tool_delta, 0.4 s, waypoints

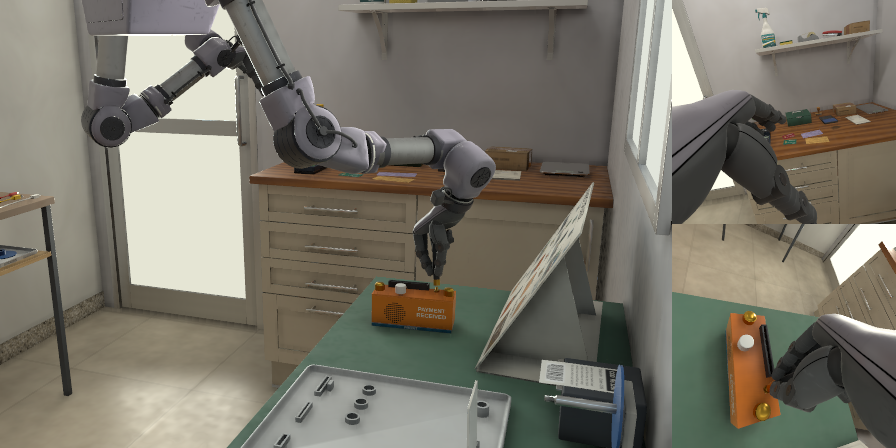R 193 435 1277, 10 98 -17, -58 20 79, 3, tips 16 36 124, 21 52 125, 5 57 125, -12 43 56, -28 41 51. L -183 98 1850, 58 77 26, -14 41 -90, 96, tips 15 13 123, 26 -106 124, 5 -107 125, -16 -106 122, -40 -102 103. Base. Camera 550, 0 26 97, 100 1 0

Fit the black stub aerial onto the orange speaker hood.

R500498506494500501497t501510497i500497499m500491496r500500500l500500500 L500500500t499500500i500501500
